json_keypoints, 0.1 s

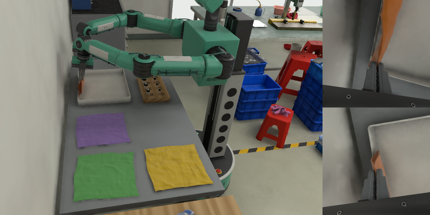R 765 -246 142, 18 -1 -98, -98 -1 -18, 3. L 769 -45 143, 17 -1 -98, -98 0 -17, 2. Base. Camera 739 1407 938, -24 -79 -57, -97 25 6
{"right": {"points": [743.9, -245.2, 260.1, 776.3, -245.7, 144.0, 754.0, -245.8, 140.0]}, "left": {"points": [748.5, -43.2, 260.8, 758.5, -44.7, 140.7, 780.5, -44.8, 144.6]}, "base": [0.0, 0.0, 0.000]}

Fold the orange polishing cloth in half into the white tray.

{"right": {"points": [738.3, -245.7, 247.2, 773.4, -246.1, 131.8, 748.9, -246.2, 127.0]}, "left": {"points": [743.4, -42.7, 248.5, 755.4, -44.5, 128.6, 776.5, -44.5, 132.6]}}
